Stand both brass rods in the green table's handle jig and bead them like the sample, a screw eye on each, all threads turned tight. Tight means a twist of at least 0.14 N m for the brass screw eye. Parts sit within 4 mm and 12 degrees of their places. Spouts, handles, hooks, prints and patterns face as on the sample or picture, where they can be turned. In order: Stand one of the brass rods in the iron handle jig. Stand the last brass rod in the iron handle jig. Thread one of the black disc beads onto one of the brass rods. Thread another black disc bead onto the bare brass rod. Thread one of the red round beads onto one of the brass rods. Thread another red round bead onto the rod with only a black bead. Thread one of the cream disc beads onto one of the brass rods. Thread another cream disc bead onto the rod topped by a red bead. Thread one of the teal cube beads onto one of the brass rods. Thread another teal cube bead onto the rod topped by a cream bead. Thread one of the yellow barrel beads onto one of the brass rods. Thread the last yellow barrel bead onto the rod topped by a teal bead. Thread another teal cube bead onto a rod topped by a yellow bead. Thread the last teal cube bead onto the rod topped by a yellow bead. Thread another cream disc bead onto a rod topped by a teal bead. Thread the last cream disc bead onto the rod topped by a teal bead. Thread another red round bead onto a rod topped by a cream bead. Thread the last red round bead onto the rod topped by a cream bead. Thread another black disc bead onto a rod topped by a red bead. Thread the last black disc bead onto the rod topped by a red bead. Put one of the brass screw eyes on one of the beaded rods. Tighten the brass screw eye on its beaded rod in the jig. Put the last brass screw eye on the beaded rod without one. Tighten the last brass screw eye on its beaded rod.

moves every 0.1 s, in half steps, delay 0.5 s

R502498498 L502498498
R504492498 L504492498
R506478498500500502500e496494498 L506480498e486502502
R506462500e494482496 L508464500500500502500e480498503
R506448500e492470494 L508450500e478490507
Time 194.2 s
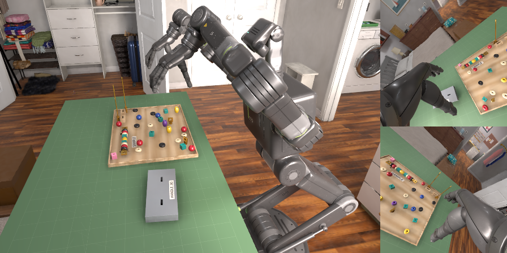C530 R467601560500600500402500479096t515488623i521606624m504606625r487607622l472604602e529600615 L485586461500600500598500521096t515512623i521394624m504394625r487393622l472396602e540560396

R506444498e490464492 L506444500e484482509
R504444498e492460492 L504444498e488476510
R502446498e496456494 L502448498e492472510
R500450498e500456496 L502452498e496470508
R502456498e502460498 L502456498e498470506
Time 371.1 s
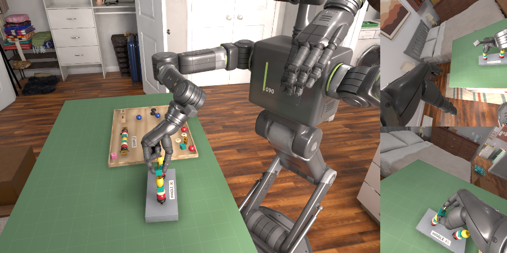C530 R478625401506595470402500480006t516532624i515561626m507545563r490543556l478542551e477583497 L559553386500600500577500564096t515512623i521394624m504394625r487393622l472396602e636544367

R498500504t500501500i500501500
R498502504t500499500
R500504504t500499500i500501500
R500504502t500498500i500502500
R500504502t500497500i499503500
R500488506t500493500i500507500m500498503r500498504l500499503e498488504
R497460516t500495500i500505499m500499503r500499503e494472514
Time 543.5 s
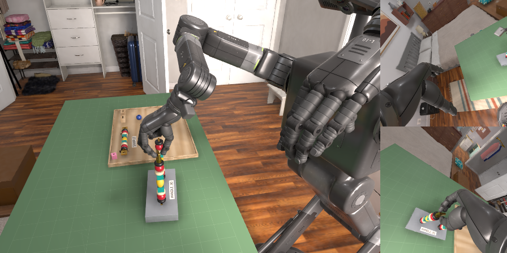C530 R478609400500600501400500494016t510531623i522558624m507566625r490542558l478540552e500549480 L546553332500600500590500543096t515512623i521394624m504394625r487393622l472396602e616543294

hold
hold
R500500504
Rl501499501
hold
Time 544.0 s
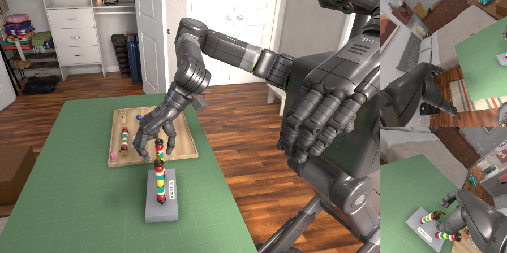C530 R478610400500600500405500468045t515517624i523577626m507577625r490540565l478540558e501552487 L546553332500600500590500543096t515512623i521394624m504394625r487393622l472396602e616543294

R500498502
hold
hold
R502498502500498500500
R502498500500494500500
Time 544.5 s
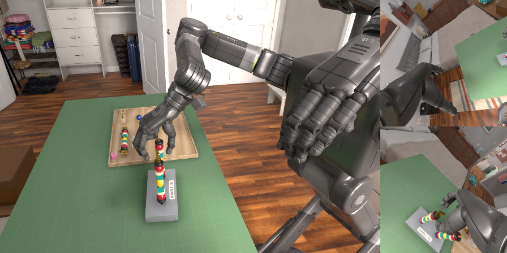C530 R478610400500600500405500468045t515517624i523577626m507577625r490540566l478539559e501552488 L546553332500600500590500543096t515512623i521394624m504394625r487393622l472396602e616543294

hold
hold
hold
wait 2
R502498500
hold
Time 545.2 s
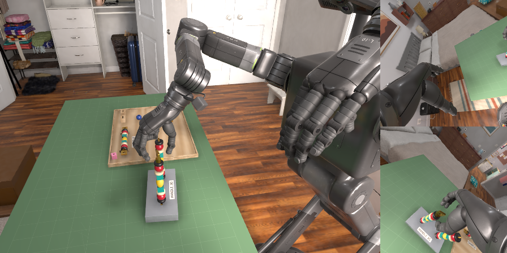C530 R478610400500600500406500466045t515517624i523577626m507577625r490540566l479539560e501552488 L546553332500600500590500543096t515512623i521394624m504394625r487393622l472396602e616543294

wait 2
Rt500503500i500496500m500497500
Rt500505500i500495500m500495500
Ri500495500
Rt500504500i500494500m500495500
Rt500503500i500494500m500495500
Rt500503500i500494500m500495500
Rt500503500i500494500m500495500
Rt500503500i500494500m500495500
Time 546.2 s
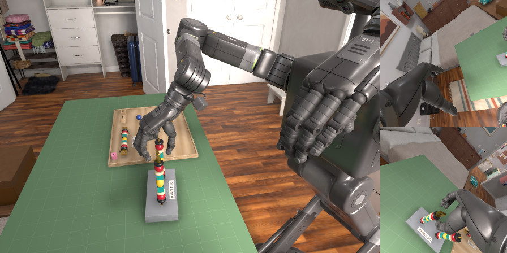C530 R479610400500600500406500466040t515519624i523573626m507574625r490540566l479539560e501552488 L546553332500600500590500543096t515512623i521394624m504394625r487393622l472396602e616543294

Rt500504500i500494500m500495500
Rt500504500i500494500m500495500
Rt500504500i500494499m500495500
Rt500504500i500494499m500495500
Rt500504500i500495500m500495500
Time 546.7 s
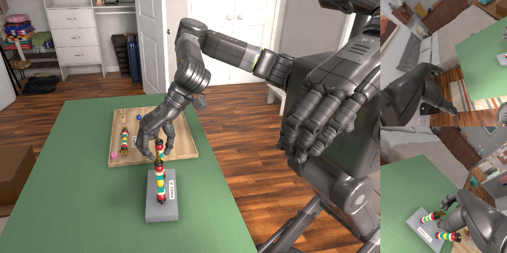C530 R479610400500600500406500466026t515524624i523564626m507567625r490540566l479539560e501552488 L546553332500600500590500543096t515512623i521394624m504394625r487393622l472396602e616543294

Rt500504500i500496500m500495500
Rt500504500i500497500m500495500
Rt500504500m500495500
Rt500508498i499496498m499496498
Rt502523491i497488495m499490494r500500497l500500498
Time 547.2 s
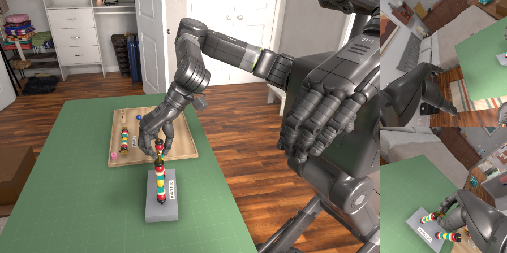C530 R479610400500600500406500466012t515530624i523555625m507559625r490540566l479539560e501552488 L546553332500600500590500543096t515512623i521394624m504394625r487393622l472396602e616543294

Rt505536481i495482490m498484489
Rt506538479i494480490m498483489r500500497l501500497
R500498500500502500500t506539479i494479490m497481489r500500497
R500498502500514500500t506538479i494479489l501501497e500490486
R500500502500528500500r500500497
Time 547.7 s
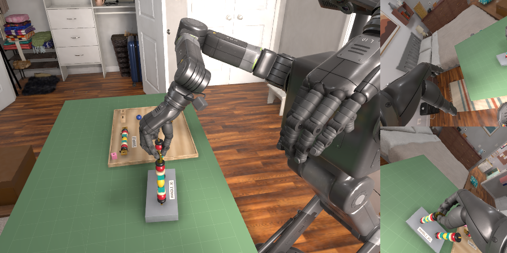C530 R479609400500600500406500466003t515534624i524551625m507552625r490540566l479539560e501552488 L546553332500600500590500543096t515512623i521394624m504394625r487393622l472396602e616543294

R500500502500536500500m498482488l500500498
R500500502500538500500t507539478r499500497l500500498
R500500502502540500500
R502500502502540500500
R502500502500540500500i495482491m498479487r500501498l500501499e501486460
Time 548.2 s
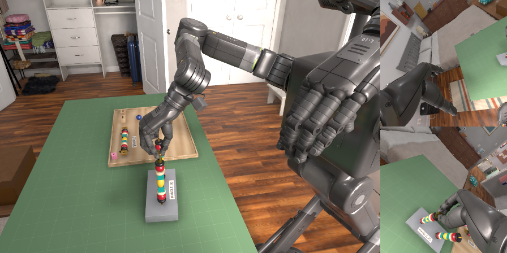C530 R478610400500600500405500469000t515536624i523550625m506551625r491540561l480539556e501552487 L546553332500600500590500543096t515512623i521394624m504394625r487393622l472396602e616543294

R502500502500540500500
R500500502500540500500
R502500502500540500500t512539478i496485491m498477485r500502499l500501499
R502500504500540498500
R502500504500536498500t515539478i496487493l500501499
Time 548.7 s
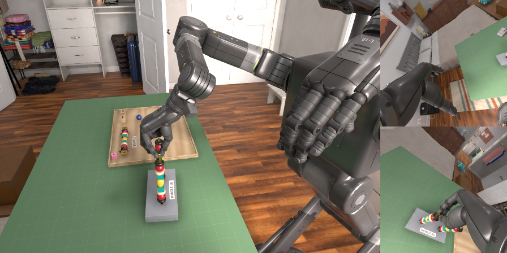C530 R478610400500600500400500500000t512536623i523548624m506553625r490540558l479540553e500550479 L546553332500600500590500543096t515512623i521394624m504394625r487393622l472396602e616543294

R500500504500524500500
R502500502500512500500t517539478i497490495m497474484
hold
Rt519540478m497473483
R500500502t519540477i498495497
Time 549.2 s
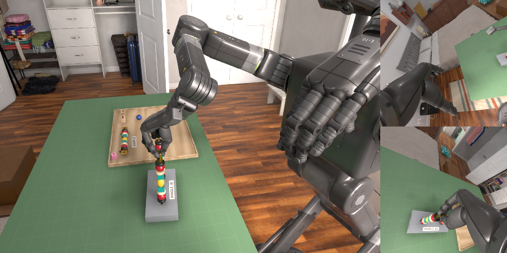C530 R478610400500600500405500532000t508536623i522544623m506555626r490542556l478541551e500548470 L546553332500600500590500543096t515512623i521394624m504394625r487393622l472396602e616543294

Ri501509503
Ri500508502
Ri500508502m497473482
Rt515538478i502510502m497472481
Ri503508502m497471481
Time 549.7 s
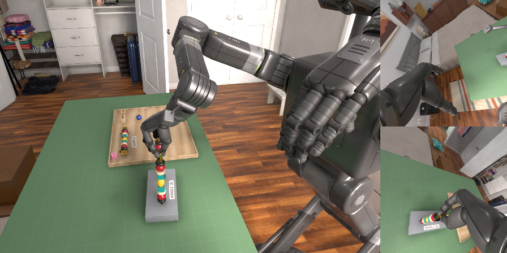C530 R478610400500600500409500542000t507536623i522543623m507555626r490543556l478542551e500548467 L546553332500600500590500543096t515512623i521394624m504394625r487393622l472396602e616543294

Ri502502501
hold
hold
hold
R500500504500488500500t508516495i499495498m499492496r500498510l501497509
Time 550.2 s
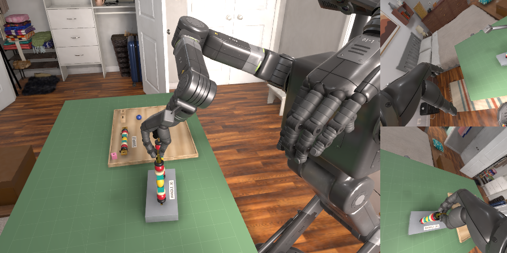C530 R478610400500600500409500541003t511538623i523556626m507557626r490543556l478542551e500548467 L546553332500600500590500543096t515512623i521394624m504394625r487393622l472396602e616543294

R500500504500474500500t505505500i499493498m499495498r500498509l501497508
R502500504500466498500t505509499i498493498m499493497r500499504l500499503
R502500502498464498500r500500497l501500497e501500530
R500500502498464500500r500500497l501501497
R500500502500464500500t504510497r500500497l501501498
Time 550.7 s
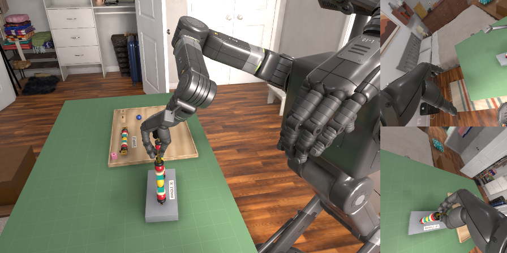C530 R478610400500600500409500541003t511538623i525556627m507557626r490542556l478541551e500548467 L546553332500600500590500543096t515512623i521394624m504394625r487393622l472396602e616543294

R500500502500464500500t503510497r500500497l500501498
R500500502500466500500
R500500502500476500500t502510497i499495498m500495498r500501497l500500498
hold
hold
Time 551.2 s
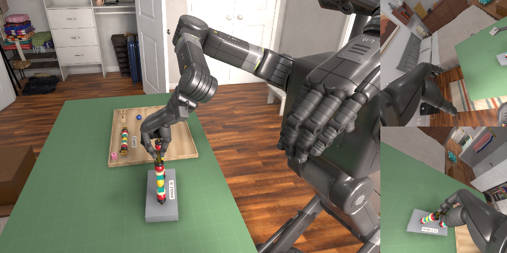C530 R478610400500600500401500514001t512538624i523552626m507556626r490541561l479540555e500548474 L546553332500600500590500543096t515512623i521394624m504394625r487393622l472396602e616543294

Rt501510497m499496499r499501499l500501499
hold
Rt500505498i499497499m500498499
Rt501500500i500501500m501500500r501499500l500499501
Rt500499500m501501500
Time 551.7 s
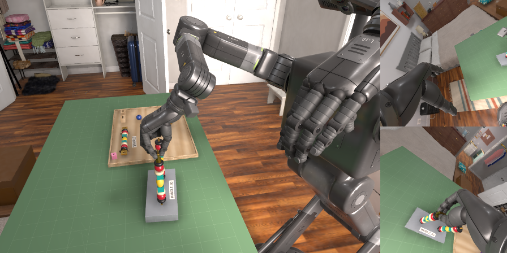C530 R478610400500600500400500494001t513538624i524553626m507555626r491541557l479540552e500550480 L546553332500600500590500543096t515512623i521394624m504394625r487393622l472396602e616543294

Rt500499500i500502500m500502500
Rt500498500i500502500m500502499
Rt500497500i500503500m500503500
Rt501493500i500510500m500508500r500499502l501500502
Rt502492500i500511500m499509500r499499506l501499504
Rl500499503
Rm499502500
Rt501500500r500500502l500500502
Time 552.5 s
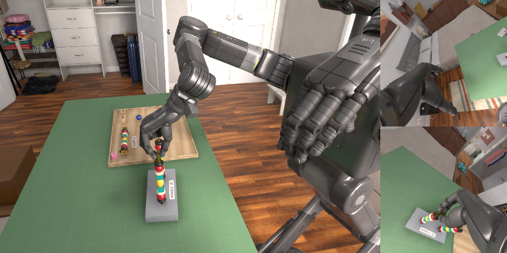C530 R478610400500600500400500494005t512536625i524555626m507557626r491541557l478540552e500550480 L546553332500600500590500543096t515512623i521394624m504394625r487393622l472396602e616543294

Rt501500500r500500502
R500482502r500500502
R500454502r500500502l501500502
R499440522498506500500r500500502e515468518
R500454556500520500500e517474541
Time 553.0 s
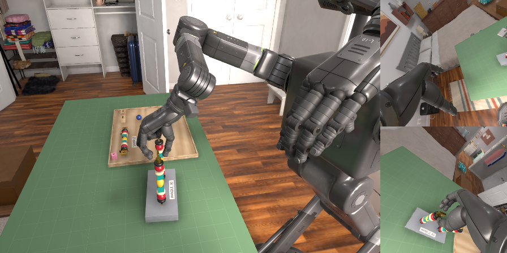C530 R478610400500600500400500494024t514527625i524567626m506567626r490540563l478539556e500550480 L546553332500600500590500543096t515512623i521394624m504394625r487393622l472396602e616543294

R499482588500532500500l500500501
R499512604500538500500
R498528612500542500500
R498538612500542500500
R498538612500542500500e518524569
R499540610502542498500e520524567
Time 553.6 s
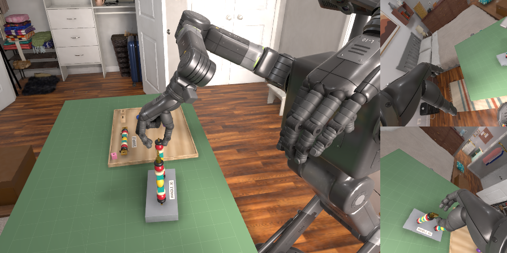C530 R478601404500600500400500499024t515527625i524567626m506566626r490540566l479539559e502546484 L546553332500600500590500543096t515512623i521394624m504394625r487393622l472396602e616543294

R499538610502542500500e522528565
R499538610502542500500e524536567
R499538610500542500500e530536567
R497538608500542500500e532538563
R497538610500542500500e538538565
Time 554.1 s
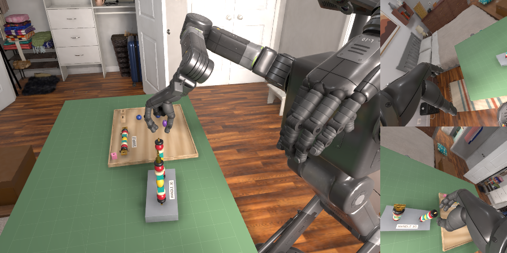C530 R478607429500600499405500532024t515527625i524567626m506566626r490540566l479539560e506551500 L546553332500600500590500543096t515512623i521394624m504394625r487393622l472396602e616543294

R499538610502542500500
R499538608502542498500
R499538608502544500500
R497538608500544500500
R499538610500542500500
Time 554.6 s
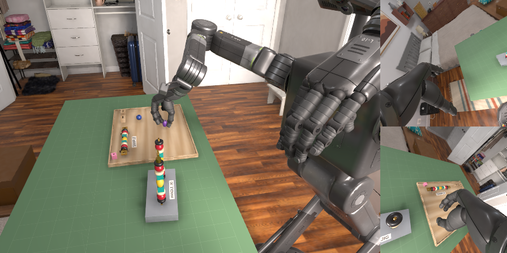C530 R478617456500600499422500563024t515527625i524567626m506566626r490540566l479539560e512559517 L546553333500600500590500543096t515512623i521394624m504394625r487393622l472396602e616543294

R499538608500542500500
R499538608502542500500
R499538608502542500500
R499538608502542500500
R497538604502540500500
